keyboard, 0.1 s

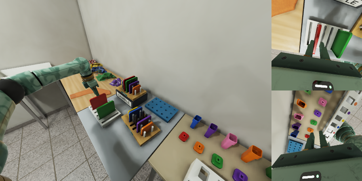R 410 246 127, 1 100 0, -16 0 -99, 18. L -275 379 509, 10 99 9, 68 -1 -73, 21. Base. Head 21 35. Camera 531, 0 57 82, 100 0 0

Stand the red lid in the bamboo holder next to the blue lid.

L> d2 f8
